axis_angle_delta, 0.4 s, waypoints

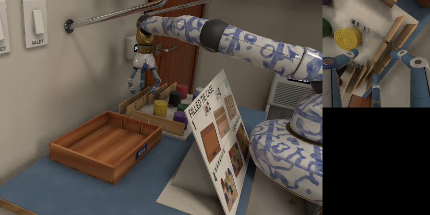R 681 -156 927, -1 -2 -100, 100 -4 -1, 74, tips 0 -51 147, 37 21 147, -36 21 147. Base. Camera 213 905 1337, 31 -87 -39, -92 -37 10

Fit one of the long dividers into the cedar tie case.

position: 1.0 -0.7 -0.1; rotation: 0.72 -0.42 0.56 2.1; gripper: 3.9; thumb: 0.0 1.7 0.0; index: -1.7 -1.0 0.0; middle: 1.8 -0.9 0.0
base: 0.0 0.0 0.0
